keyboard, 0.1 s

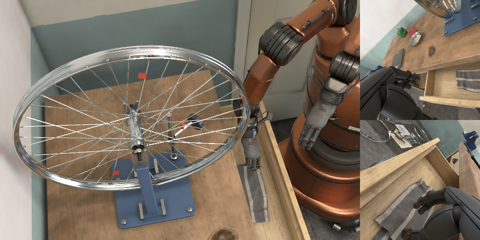R 186 1446 777, 0 100 1, 15 1 -99, 36, tips 13 15 104, 20 64 106, 5 63 106, -8 34 56. L 319 1155 713, 0 100 0, 57 0 82, 81, tips 13 10 103, 18 -89 104, 3 -89 105, -11 -90 102. Camera 2245, -4 83 55, 100 5 0

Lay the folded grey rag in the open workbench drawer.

-
